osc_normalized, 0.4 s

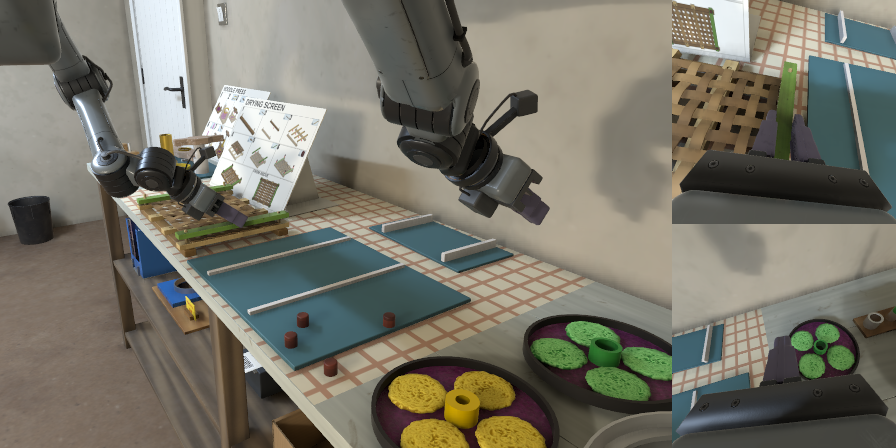R 599 -395 210, 82 -7 -57, -8 -100 0, 0. L 395 213 59, 77 5 -63, 7 -100 0, 23. Base. Camera 50 -813 418, 48 81 -33, 86 -50 0

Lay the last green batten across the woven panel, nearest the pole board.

[0.000, 0.000, 0.000, 0.000, 0.000, 0.000, 1.00, 0.000, 0.002, -0.038, 0.000, 0.000, 0.000, 0.24, 0.000, 0.000, 0.000]
